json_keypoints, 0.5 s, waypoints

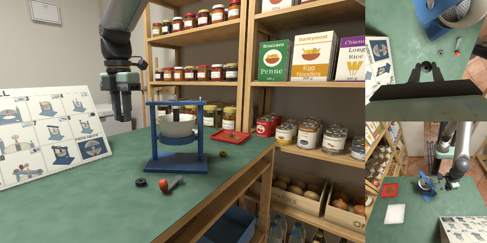R 654 -83 185, 0 0 -100, -99 -16 0, 28. Base. Camera 166 212 292, 65 -73 -22, -75 -66 -2
{"arm": {"points": [653.9, -83.2, 304.8, 678.1, -79.1, 184.8, 630.4, -87.0, 184.7]}, "base": [0.0, 0.0, 0.000]}

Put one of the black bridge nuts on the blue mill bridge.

{"arm": {"points": [655.8, -184.2, 409.1, 663.7, -177.0, 289.1, 648.9, -190.9, 289.1]}, "base": [0.1, 0.0, 0.000]}
